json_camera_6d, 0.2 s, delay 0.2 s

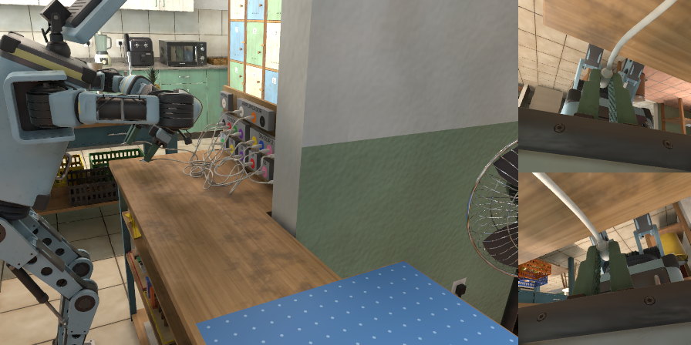R -393 -53 1450, -58 80 17, 20 35 -92, 12. L -522 -127 1638, -46 89 -6, 64 28 -71, 12. Base. Camera 568, 3 -94 -35
{"right": {"position": [-0.393, -0.053, 1.450], "rotation": [0.790, 0.498, 0.359, 0.199, 0.345, -0.917], "gripper": 0.012}, "left": {"position": [-0.522, -0.127, 1.638], "rotation": [0.617, 0.365, 0.697, 0.642, 0.280, -0.714], "gripper": 0.012}, "base": [0.000, 0.000, 0.000]}

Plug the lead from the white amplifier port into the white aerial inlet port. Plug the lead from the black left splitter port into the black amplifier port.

{"right": {"position": [-0.384, -0.076, 1.451], "rotation": [0.797, 0.590, 0.130, -0.103, 0.344, -0.933], "gripper": 0.000}, "left": {"position": [-0.506, -0.147, 1.632], "rotation": [0.429, 0.306, 0.850, 0.841, 0.210, -0.499], "gripper": 0.000}, "base": [0.000, 0.000, 0.000]}
